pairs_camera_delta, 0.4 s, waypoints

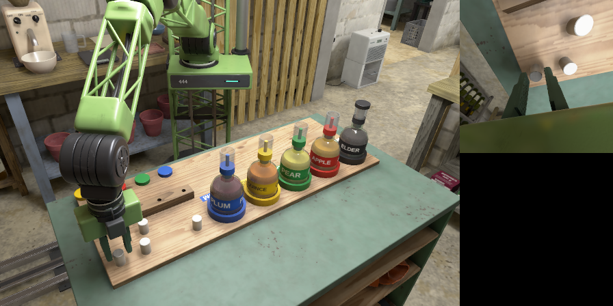R -230 209 732, -2 82 57, 84 -29 45, 30. Base. Camera 638, 2 -82 -58

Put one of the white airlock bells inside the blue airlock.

position x=+0 y=+0 z=+0 grip=-30 | base forward=+0 left=+0 turn_left=+0.0
